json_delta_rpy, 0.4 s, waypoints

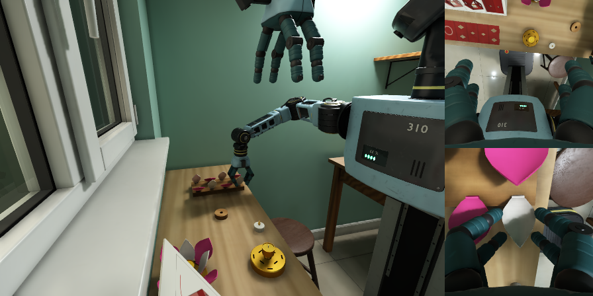R 304 -501 59, 0 -1 -100, -100 8 0, 39, tips 19 -27 131, 19 27 131, -19 25 131, -19 -25 131. L 411 -28 512, 0 0 -100, 0 -100 0, 112, tips 19 66 131, 19 -66 131, -19 -66 131, -19 66 131. Base. Camera 631 314 498, -27 -92 -30, -96 29 -3

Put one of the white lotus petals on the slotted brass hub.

{"right": {"position": {"x": 0.1, "y": -0.3, "z": 8.1}, "grip": 0.21, "thumb": {"thumb_x": 0.0, "thumb_y": 3.0, "thumb_z": 0.0}, "index": {"index_x": 0.0, "index_y": -4.8, "index_z": -0.9}, "middle": {"middle_x": 0.0, "middle_y": -2.1, "middle_z": 0.2}, "ring": {"ring_x": 0.0, "ring_y": 1.3, "ring_z": -0.2}}, "left": {"position": {"x": -0.2, "y": 0.0, "z": 0.1}}}
